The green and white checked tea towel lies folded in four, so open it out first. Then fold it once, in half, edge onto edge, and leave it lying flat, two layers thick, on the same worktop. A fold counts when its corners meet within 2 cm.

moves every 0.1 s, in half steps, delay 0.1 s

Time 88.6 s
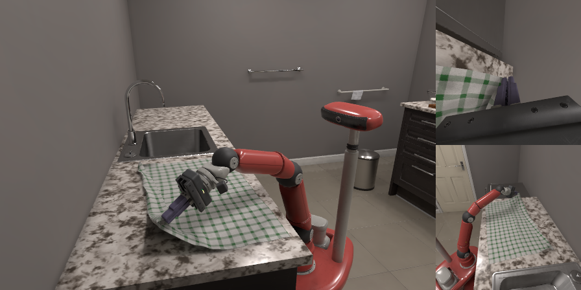C519 R465599397433540437482409462002e564611487

R488494493538474552500
R486496493538474552500
R483500492541478549500
R484506489545484547500
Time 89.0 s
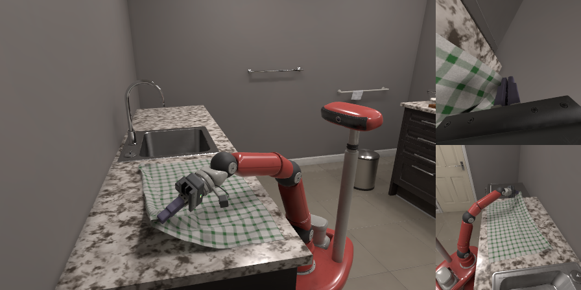C519 R463598395431533435518421441002e563611488

R484510489549494542500
R484516486552500540500
R480524484555504541500e504518450
R476532485552506540500
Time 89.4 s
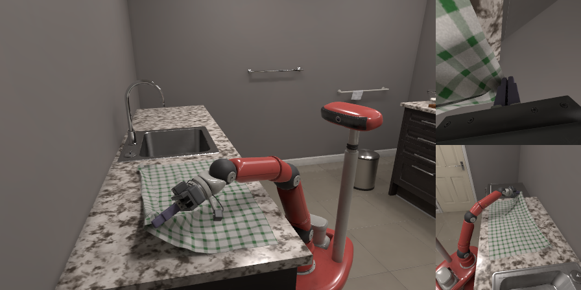C519 R459600392425532442543456421002e562613484

R478536484538506530500
R480542487523504521500
R481548489509502511500
R482550490
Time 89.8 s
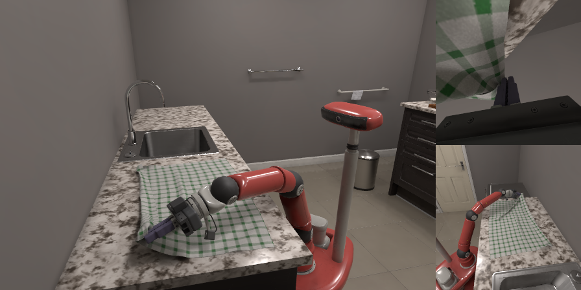C519 R454610388416528454546492412002e563617475

R487532494
R494512499
hold
hold
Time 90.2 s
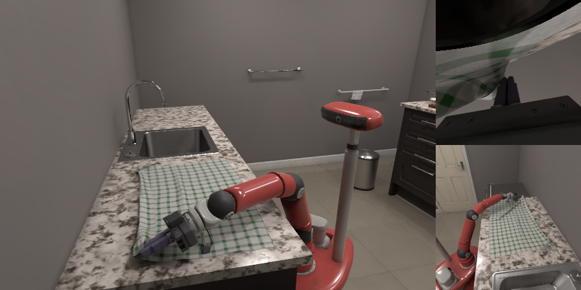C519 R452615387416528454546492411002e563617474

hold
R499500503500500500524
hold
hold
hold
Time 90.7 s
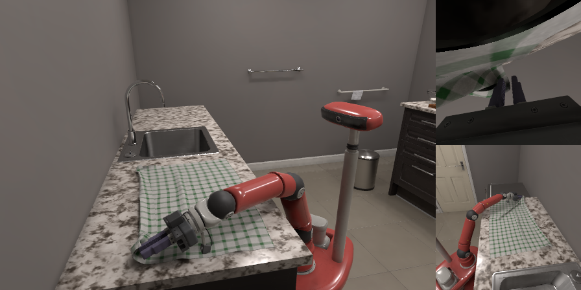C519 R452616387416528454546492411026e563617474

hold
hold
R502488503497500502505
R509456511488500508500
R519426521480500506503
